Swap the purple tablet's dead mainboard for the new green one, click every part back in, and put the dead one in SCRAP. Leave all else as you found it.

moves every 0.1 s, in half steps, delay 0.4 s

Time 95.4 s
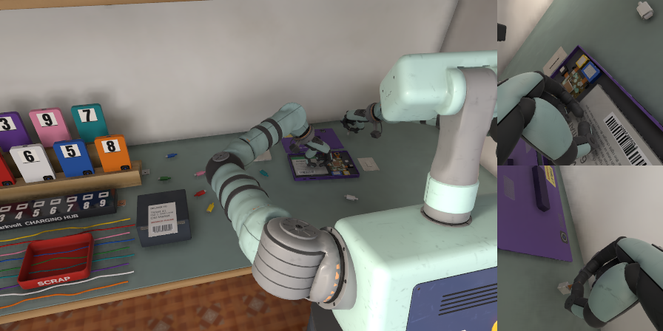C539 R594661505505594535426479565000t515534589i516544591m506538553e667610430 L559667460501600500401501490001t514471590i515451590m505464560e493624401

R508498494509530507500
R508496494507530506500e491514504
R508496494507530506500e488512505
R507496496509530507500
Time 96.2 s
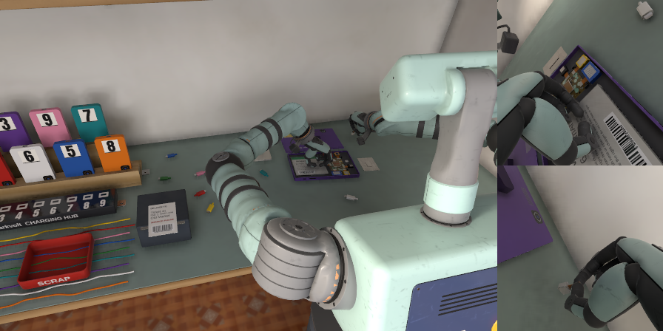C539 R598661503513590542464465587000t515534589i516544591m506538553e666618430 L559667460501600500401501490001t514471590i515451590m505464560e493624401

R508498494507530504500
R507498496509530507500
R507498496509530507500e473518507
R508498494507530506500
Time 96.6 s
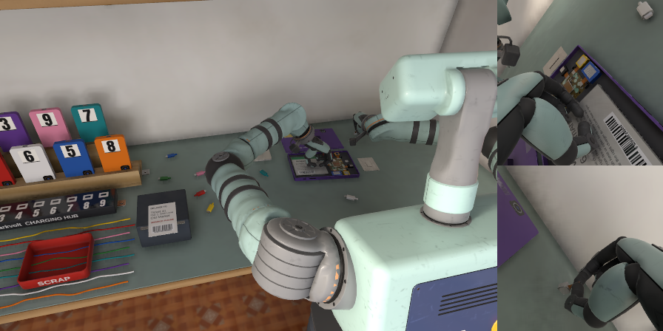C539 R600661503518588544486458590000t515534589i516544591m506538553e663622430 L559667460501600500401501490001t514471590i515451590m505464560e493624401

R508496494507530506500
R507496496509528505500
R507498496507526504500
R507500496505524504500
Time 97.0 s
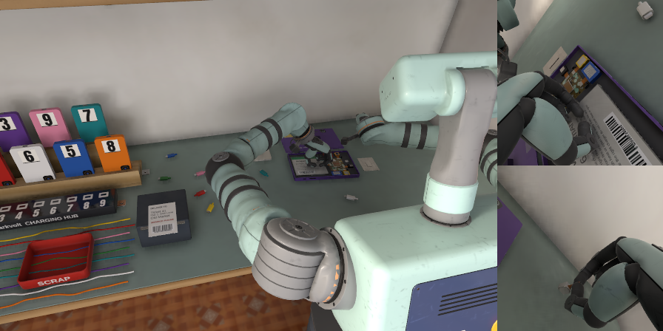C539 R602662502523587544509453588000t515534589i516544591m506538553e659626431 L559667460501600500401501489001t514471590i515451590m505464560e492624402

R505504495505518504500t500504499i501495497
R501510496503510503500
R501508498
R501502498
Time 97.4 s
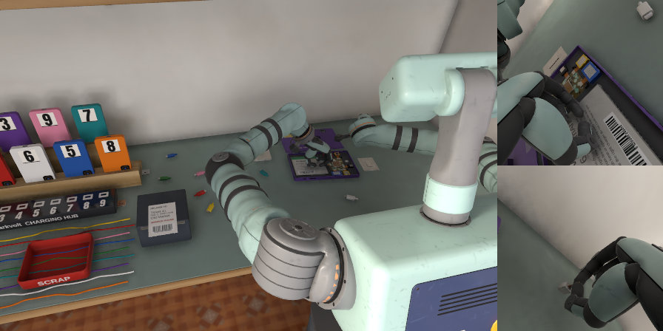C539 R604662502528586543528450582000t515534589i516544591m506538553e654631431 L559667460501600500401501490001t514471590i515451591m505464560e492624402

hold
hold
R499498498t501502499i501498499
R499498496t501500500i500499500
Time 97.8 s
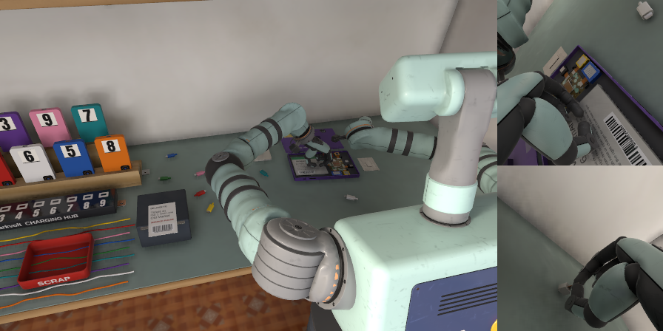C539 R605664501529586543532449580000t514534590i516544591m506538553e652634431 L559667460501600500401501490001t514471590i515451590m505464560e492624402

R500498494t500499500i500501500
R498496493t500498500i500502500
R498494493t500498500i500502500
R498494493t500497500i500503500
R498492493t500493500i499508500m500499503e495492503
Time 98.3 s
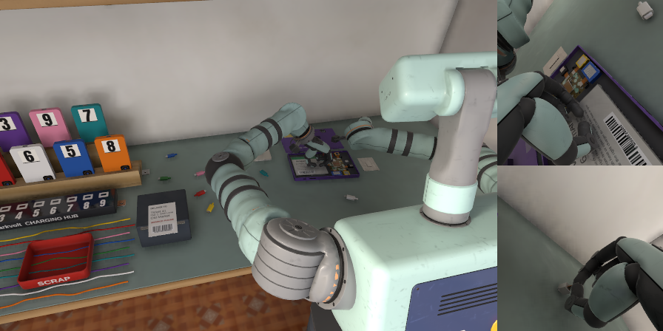C539 R605664501529586543532449580000t515533590i516544592m506538553e652634431 L559667460501600500401501490001t514471590i515451591m505464560e492624402

R496490491t500494500m500499506
R496486491i499505500m500499506
R498488491m499500505
R500490494496496501500m499500504
